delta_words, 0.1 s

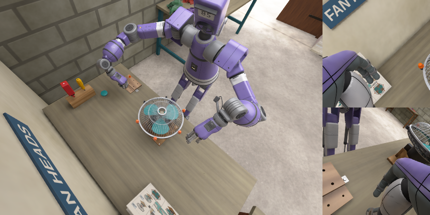R -213 932 716, 1 100 0, 94 -1 -34, 12, tips 15 27 124, 15 66 126, 7 43 74, -10 40 66. L 215 681 249, -9 99 -5, 85 11 51, 64, tips 15 -7 124, 24 -86 125, 7 -87 125, -10 -40 66. Base. Camera 1040, 7 86 50, 100 -8 0

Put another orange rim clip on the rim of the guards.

R left 3 down 17 away 58 ccw 5 open 1t500500500i500500500m499500499r500500500 L right 0 tipaway 0 open 1t500500500i500500500m500500500r500500500
